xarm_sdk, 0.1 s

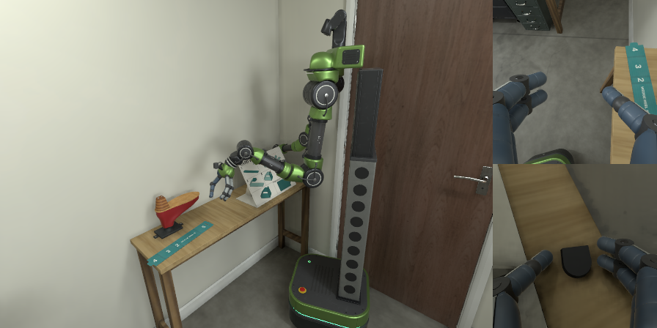R 538 -327 25, 56 44 -71, 74 -65 17, 51, tips 0 -34 145, 12 33 146, -12 33 146. L 467 511 299, 11 66 -74, 93 -33 -16, 64, tips 0 41 146, 12 -40 146, -12 -40 147. Base. Camera -62 1404 830, 37 -86 -36, -93 -37 -6
right.set_servo_cartesian([537.7, -326.9, 25.5, 166.3, -43.3, 57.9])
right.set_gripper_position(342)
right.move_thumb(0.0, -34.5, 145.3)
right.move_index(11.5, 33.3, 146.3)
right.move_middle(-11.5, 33.3, 146.3)
left.set_servo_cartesian([467.4, 511.1, 298.6, -167.9, -40.6, 62.6])
left.set_gripper_position(430)
left.move_thumb(0.0, 41.0, 145.6)
left.move_index(11.5, -40.0, 146.4)
left.move_middle(-11.5, -39.7, 146.7)
base.move(0.0, 0.0, 0.0)

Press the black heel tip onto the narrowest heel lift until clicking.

right.set_servo_cartesian([537.9, -326.5, 19.6, 166.2, -43.2, 57.9])
right.set_gripper_position(343)
right.move_thumb(0.0, -34.1, 145.4)
right.move_index(11.5, 32.7, 146.7)
right.move_middle(-11.5, 32.7, 146.7)
left.set_servo_cartesian([466.9, 511.0, 298.7, -167.9, -40.6, 62.6])
left.set_gripper_position(431)
left.move_thumb(0.0, 41.6, 145.2)
left.move_index(11.5, -40.0, 146.3)
left.move_middle(-11.5, -40.6, 146.8)
base.move(0.0, -0.1, 0.0)
